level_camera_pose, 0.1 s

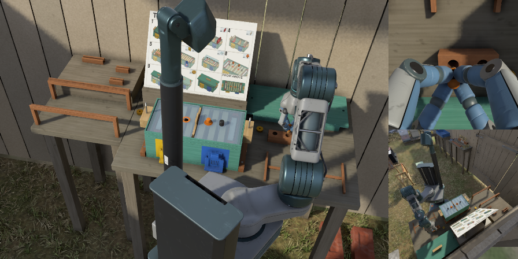R 389 1135 1172, 0 100 0, -56 0 83, 9, tips 0 -14 156, 14 0 156, 0 14 156, -14 0 156. Base. Camera 1223, 1 70 71, 100 -2 0
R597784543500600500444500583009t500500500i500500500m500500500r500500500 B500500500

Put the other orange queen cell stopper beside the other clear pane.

R596783543500600500444500583000t500523485i465500473m500464473r534500474
